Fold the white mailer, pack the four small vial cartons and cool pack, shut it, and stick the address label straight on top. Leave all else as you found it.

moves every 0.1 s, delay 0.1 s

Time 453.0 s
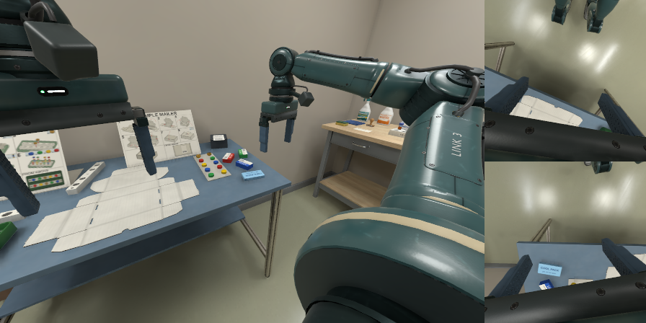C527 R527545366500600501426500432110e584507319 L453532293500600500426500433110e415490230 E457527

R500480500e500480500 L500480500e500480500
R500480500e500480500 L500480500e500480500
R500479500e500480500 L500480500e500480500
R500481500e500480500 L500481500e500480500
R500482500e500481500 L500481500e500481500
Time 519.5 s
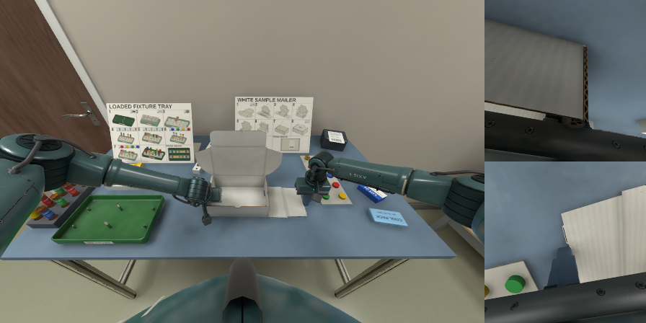C540 R565639348501600500400501504000e605559291 L467637353501586552400500501009e410547304 E500540

R492490503
R489481502
R485476501
R480475501
R481480502
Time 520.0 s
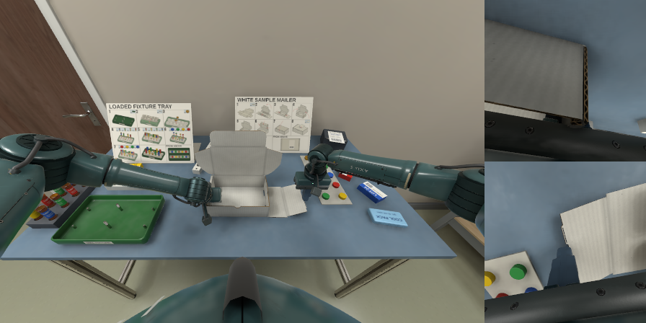C540 R561629348502600500400502504000e606555292 L467637353500586552400500501009e410547304 E500540

R495492501
R512506501
R520515500
R517519500
R509524501
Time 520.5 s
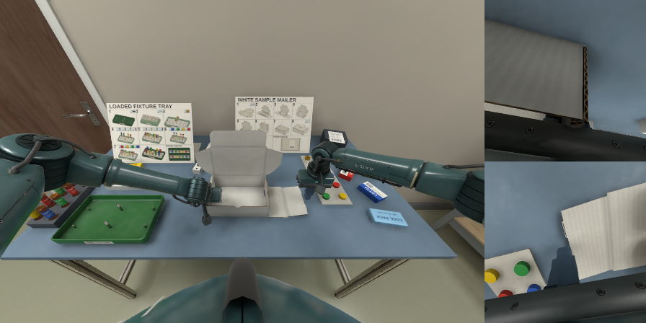C540 R566631348500600500400500504000e608556290 L468637353501586552400500501009e410546304 E500540

R503527501
R500518501
hold
hold
hold
hold
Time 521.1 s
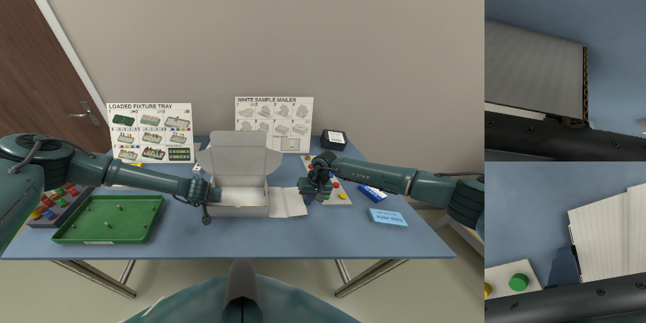C540 R567639348500600500400500504000e607559290 L468637353501586552400500502009e410546304 E500540

R500502502
R500502503
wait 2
R499501501
hold
R496501502
R490501503
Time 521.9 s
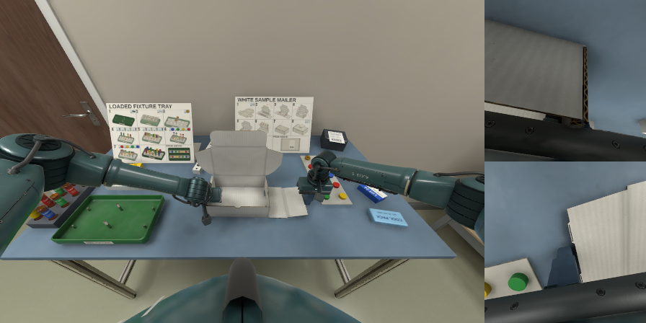C540 R566639348500600500400500504000e606559290 L468637353501586552400500502009e410546304 E500540

R487498503500500504500
R489494502500500511500
R488490501500499517500
R487488501500499519500
R484486501500500517500
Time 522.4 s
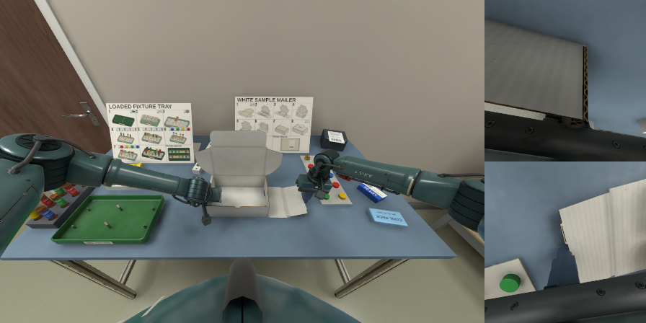C540 R562635349483599501401483504000e610560287 L467637353501586552400500501009e410546304 E500540

R481485501500500513500
R480485501500500505500
R482487501500500494500
R483486501499499486500
R484483502499500483500e481483521
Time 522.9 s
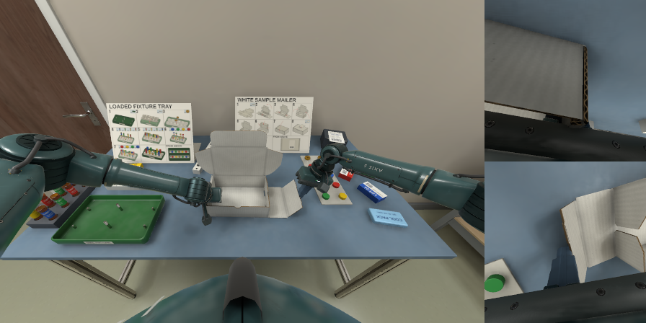C540 R555626349477597501403477504000e608557289 L467637353501586552400500502009e410546304 E500540

R485480502500500484513
R483476503501500487500
R480475503502500492531
R476476504504500496500
R472481506507500498531
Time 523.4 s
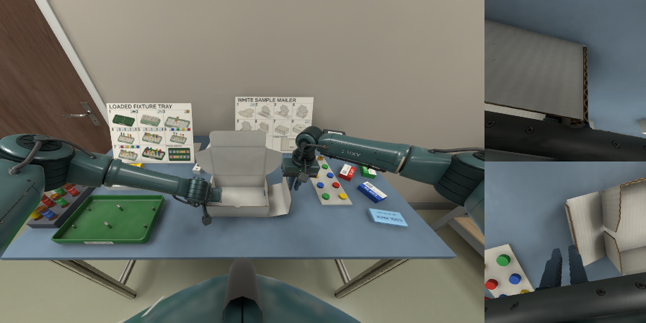C540 R546614349499600503400499503022e599549298 L467637353501586552400501501009e410547304 E500540

R469488507509500499500
R467497507511500500527
R467505507512500500500
R470513508513500500519
R475520508514500499500
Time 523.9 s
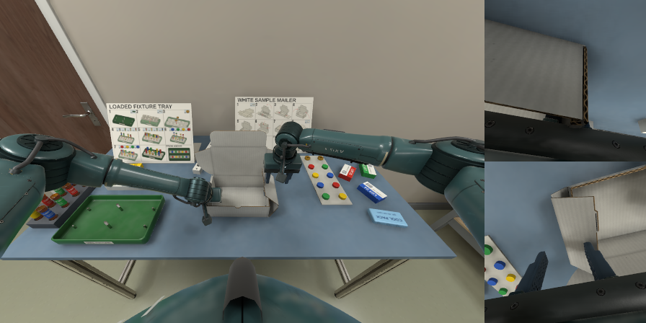C540 R529611352501597522400500503066e591549302 L467637353500586552400500501009e410547304 E500540

R483519506511500499500
R492512503505500500500
R499504503
R501502502500500500500
hold
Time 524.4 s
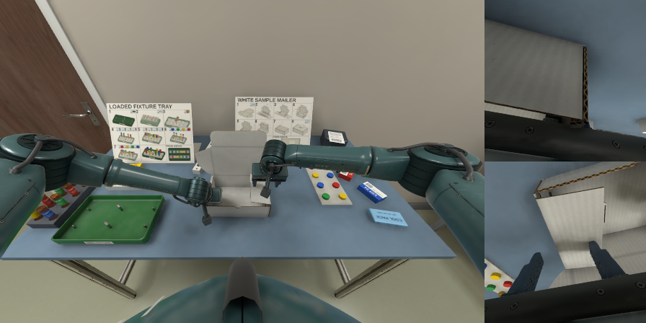C540 R523616354501594535400500503072e589552303 L467637353501586552400500501009e410547304 E500540

R500502502
R500508503503500499500
R501517505509499499500
R501525506513499499494
R500526506514499500500
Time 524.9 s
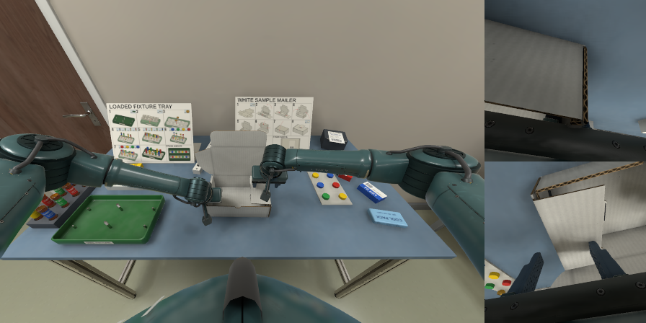C540 R523621355501590543400500502072e590555302 L468637353501586552400500501009e410547304 E500540

R500527505511499500465
R501527503
R503522502501500500461
R505513501
R507507501500500499460
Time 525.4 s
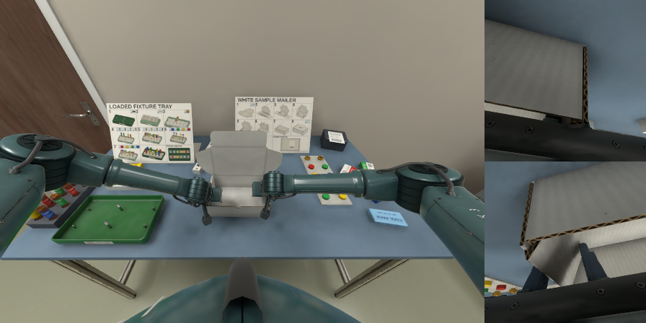C540 R523632356500584555400499501036e589562301 L468637353501586552400500501009e410547304 E500540

R510505502
R510502503
hold
hold
hold
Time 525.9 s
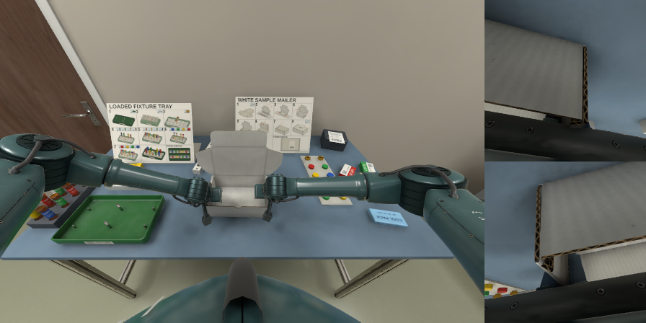C540 R525634355500584555400499501010e591562300 L468637353502586552400501502009e410547304 E500540

hold
hold
hold
R503500502
hold
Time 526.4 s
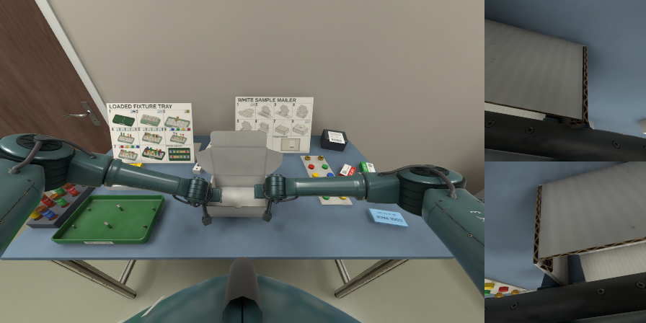C540 R526634355502584555400501502009e590562300 L468637353501586552400501502009e410547304 E500540

hold
R504504502500500501505
R505509502
R505512501
R506517500499499499505
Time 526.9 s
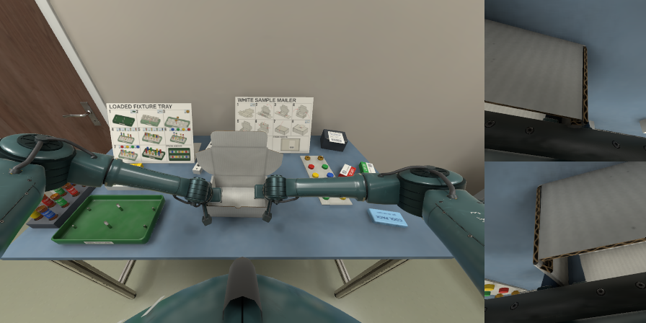C540 R526634356501583555400499503009e591563300 L468637353501586552400500502009e411547305 E500540

R507521500
R507524499
R507523499499499500505
hold
R507520500
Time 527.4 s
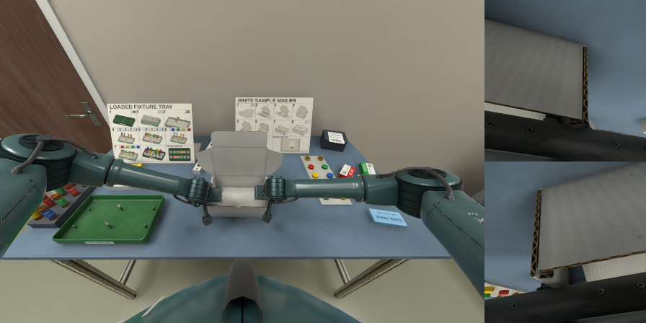C540 R526636356501584554400499503010e590563300 L468637353501586552400500502009e411547305 E500540

hold
hold
R504511501501500500490 L498508501501500500500
R503503501500500500500 L502503501500500500500
R511501497 L511502497
R522501494 L522502493
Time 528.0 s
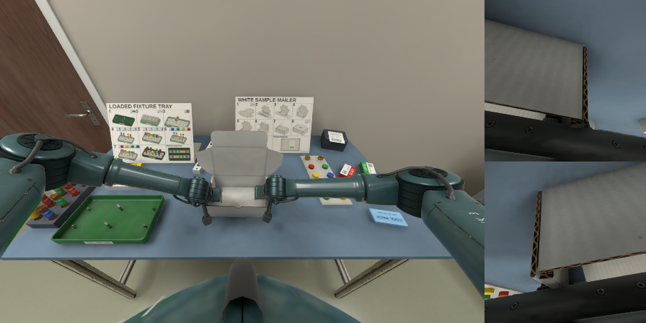C540 R526635355501585553400500503009e592562299 L469637352501586551400500502009e412546304 E500540

R526501491 L527502490500499500500
R527501491 L527502490
R526501491 L526502490
R526501491 L527502490
R527501491500499500500 L527502490
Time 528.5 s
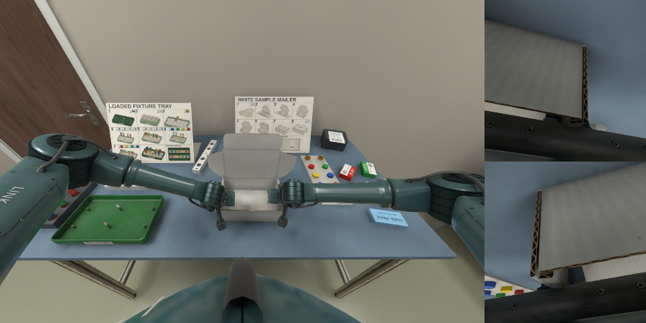C540 R540636350501585553400500502009e604560291 L482637347501586551400500502009e422549308 E500540

R527501491 L527502490500499499500
R527501491 L527502490
R526501491 L527502490
R526501491 L526502490
R526501491 L526502490
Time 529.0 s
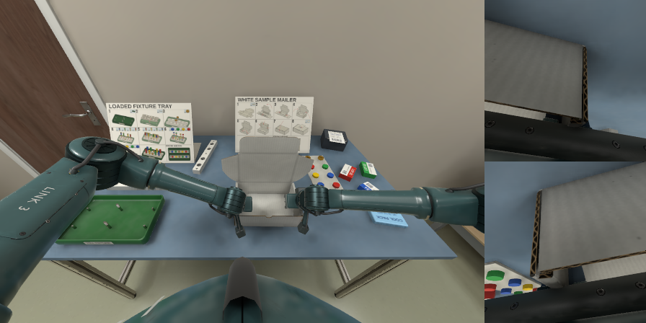C540 R554636345501584554400500502009e615557282 L496637342500586551400500501009e433552310 E500540

R526501491500499500500 L526502490501499499500
R526501491e516491482 L527502489
R526501491 L526502490
R526501492 L526502491
R526501492 L526501490
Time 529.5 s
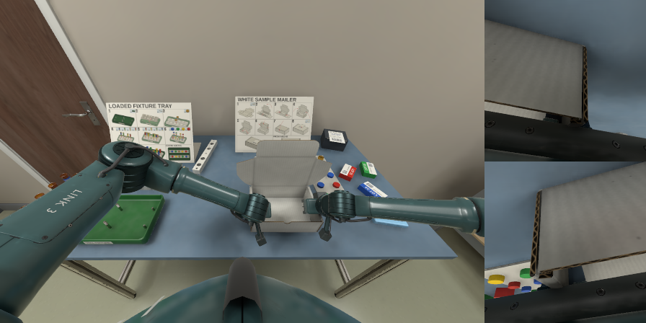C540 R568635340500584554400500501009e623553271 L510637336500586551400500500009e446555310 E500540

R525501492 L525501490
R516501495 L516501494500500500500
R506501499500500500500
hold
hold
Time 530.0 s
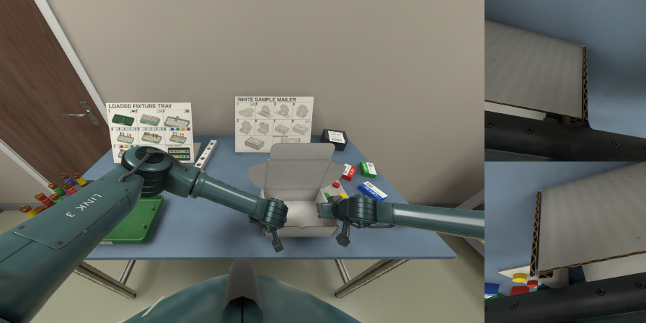C540 R576635337500584553400500500009e627552266 L519637333499586551400500499009e452557309 E500540

R500499501501500500515 L500500501503501499515
R500497501 L500497501504501500500
R500493500 L501493500
R500487498500500500510 L501488498501501499512
R500473493498500500500 L500471496499501499500
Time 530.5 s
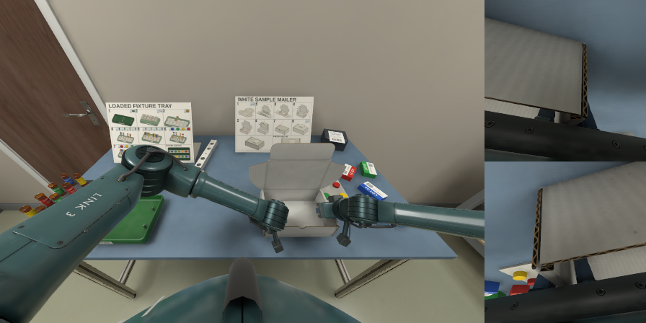C540 R576633336500584554400500500028e627550264 L519635332500585553400500500028e452555309 E500540

R500461487496500500500 L498456493496500500500
R499456485495500500500 L493452492495499500500
R499455487494500500500 L486456493495497500500
R500454492 L469471498497492500500
R500456496 L453485502498488501500
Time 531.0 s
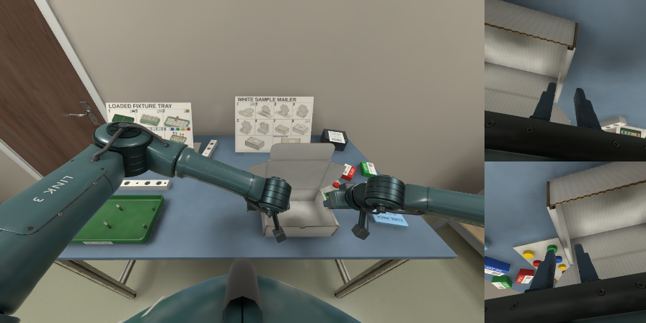C540 R576611330500588548400500500030e631543255 L514613329499588547400501497030e442541311 E500540

R499473499 L446493503499487501500
R499490500 L446494503500486500500
L445494503500486500500
L446494503500486501500
L446494503500486501500
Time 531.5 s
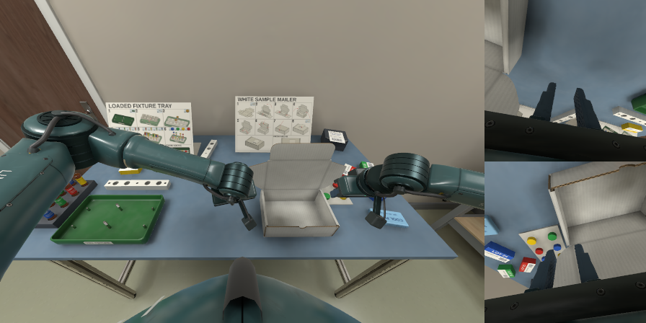C540 R576601329500588547400500500030e632541254 L485608330488589545404501472030e419537307 E500540

L446494503500487501500
L445493503500487500500
L446493503500486500500
L447493502500486501500
L447494502500487501500
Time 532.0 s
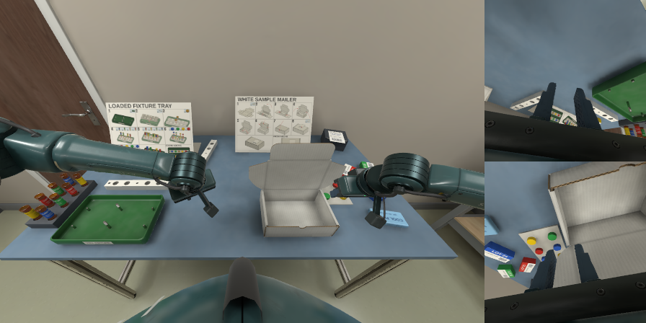C540 R576601329500588547400500500030e632541254 L456604332476589540414500449030e396535295 E500540

L446493503500487500500e467494470
L450494502499488500500
L469496501499492501500
L490499500500497501500
R501501501
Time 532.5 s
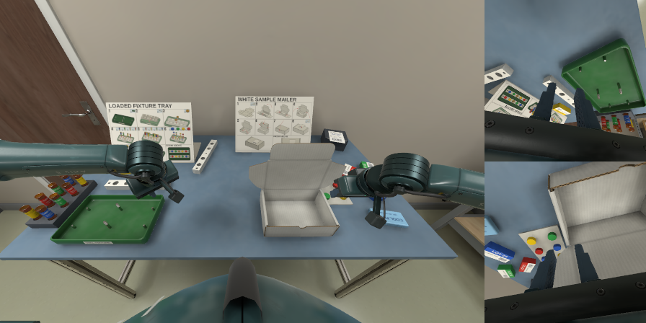C540 R576601329500588547400500500030e632541254 L433602333469589534426500433030e385533284 E500540

hold
hold
hold
R500500499
R500499499 L501500499
hold
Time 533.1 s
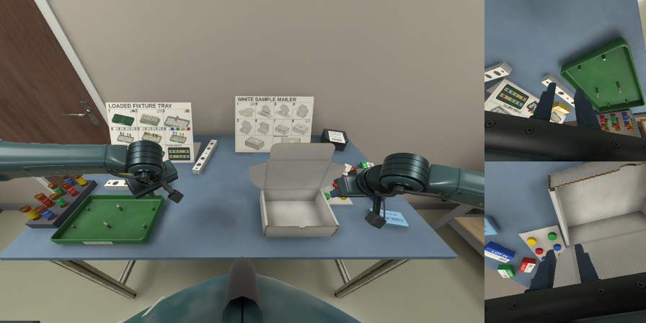C540 R576601329500588547400500500030e632541254 L433601333469588534426500433030e384533284 E500540

L500499499
hold
L500500500
B499501499
B499505497
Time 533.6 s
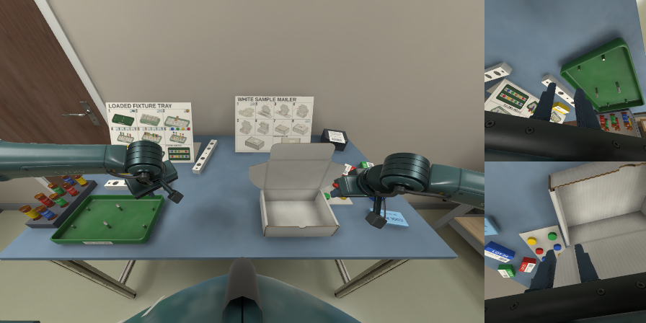C540 R576601329500588547400500500030e632541254 L433601332469588534426500433030e384533284 E500540

B499511492
B498517488
B497522484
B497527481
B497530478
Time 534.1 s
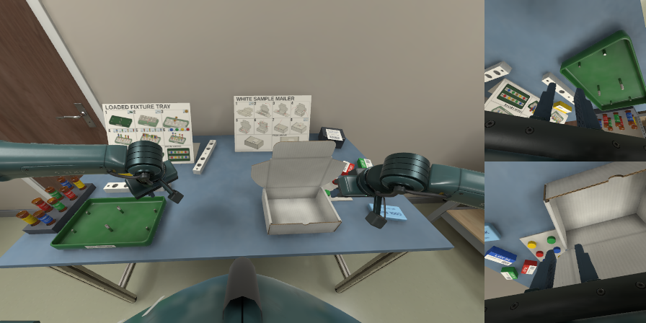C540 R576601329500588547400500500030e632541254 L433601332468588534426500433030e384533284 E500540

B497533476
B496535475
B496535475
B496535474
B497534475
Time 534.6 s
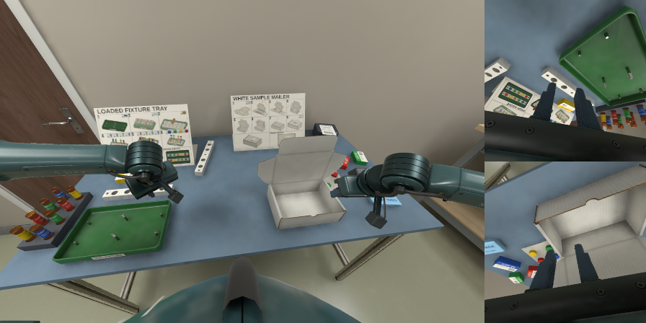C540 R576601329500588547400500500030e632541254 L433601332469588534426500433030e385533284 E500540

B497531478
B497527481
B497523483
B498517487
B499512491
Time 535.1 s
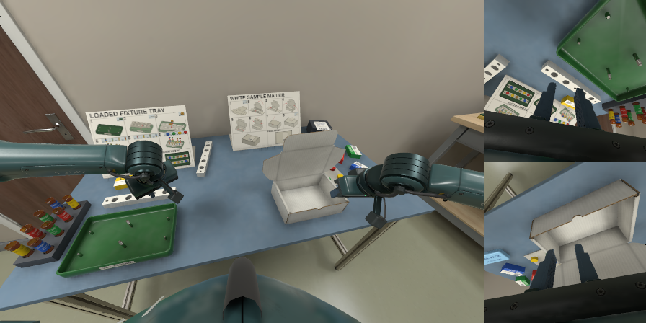C540 R576601329500588547400500500030e632541254 L433601332469589534426500433030e385533284 E500540

B500506496
hold
hold
hold
hold
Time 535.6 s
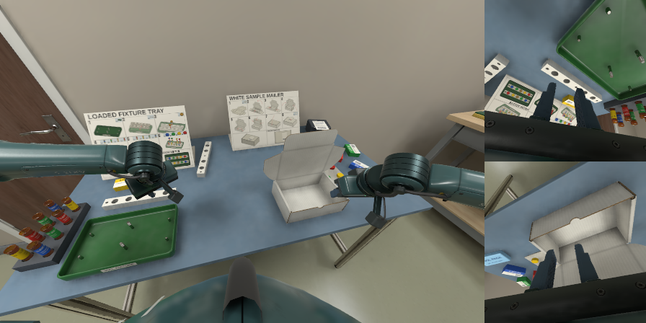C540 R576601329500588547400500500030e632541254 L433601332469588534426500433030e384533284 E500540

hold
E510500
E532500
E558500
E570500
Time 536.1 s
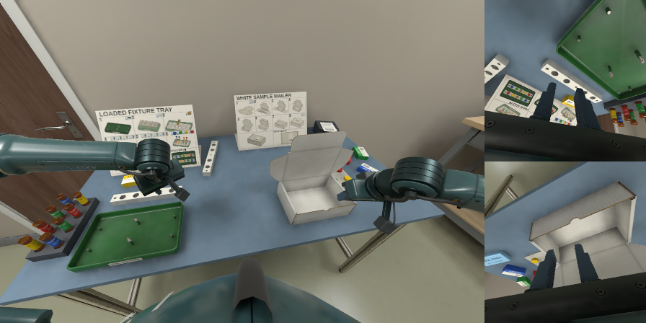C540 R587601320505588547401500511030e634541240 L445601339472588538419500441030e391533296 E506540

E559500
hold
hold
hold
hold
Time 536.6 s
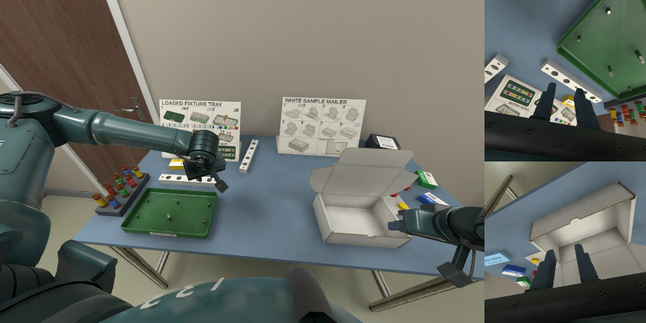C540 R604601301515588545405500531030e633541212 L468601348481588542409500459030e407533317 E518540

hold
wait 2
L485502516500504500540
L469505531499508500540
L461506537499509499540
L462506537499509499540
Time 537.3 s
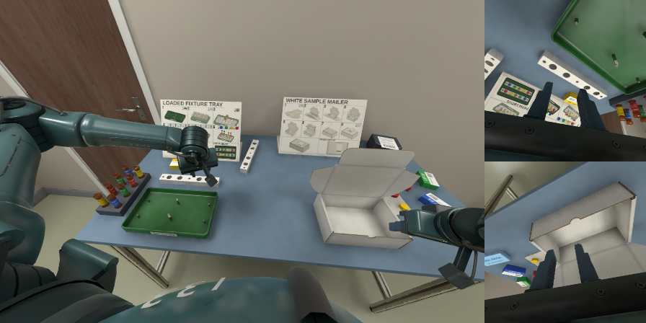C540 R604601301515588545405500531030e634541212 L458603358485589543405500468049e398535311 E518540

L464506536499509500540
L463505537500509500540
L464505536500509500540
L463506536499509500535
L464506536499509500500e498501498
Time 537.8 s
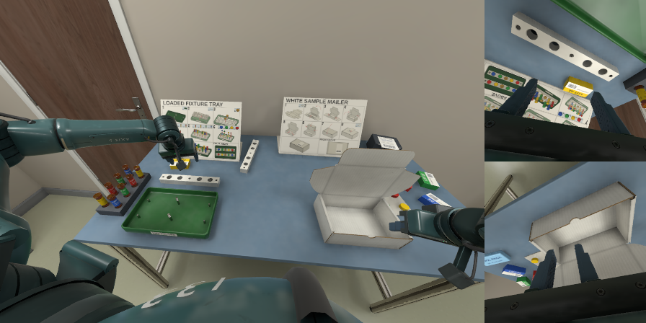C540 R604601301515588545405500531030e634541212 L438607378493590543401500484094e391538304 E518540

L465506536500509500500e502499502
L465508537500509500500
L468512537499509500500
L478524535
L489532530500502500500
